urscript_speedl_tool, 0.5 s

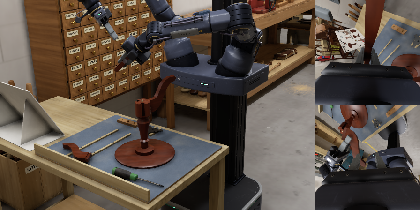R -195 392 1789, 54 82 -18, -13 30 95, 43. L -156 478 1688, -62 63 47, 70 71 -3, 17. Base. Camera 848, -1 37 93, 100 3 0

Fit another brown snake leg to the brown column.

speedl(in_tool([0.180, 0.011, 0.075, 0.09, 0.18, -0.77]), a=5) # right
rq_move(149) # right
speedl(in_tool([-0.099, 0.029, -0.080, -0.40, -0.60, -1.56]), a=5) # left
rq_move(254) # left
set_base([0.000, 0.000, 0.000])
